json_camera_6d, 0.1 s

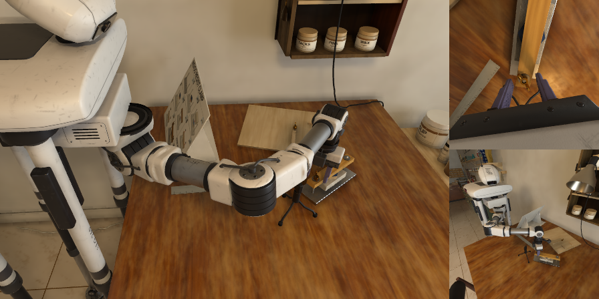R 292 82 1027, -1 76 65, 88 32 -36, 47. Base. Camera 1616, 0 -76 -65
{"arm": {"position": [0.292, 0.082, 1.027], "rotation": [0.480, -0.566, 0.670, 0.877, 0.320, -0.358], "gripper": 0.047}, "base": [0.000, 0.000, 0.000]}

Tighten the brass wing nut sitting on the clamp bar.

{"arm": {"position": [0.292, 0.083, 1.027], "rotation": [0.480, -0.566, 0.670, 0.877, 0.320, -0.358], "gripper": 0.007}, "base": [0.000, 0.000, 0.000]}
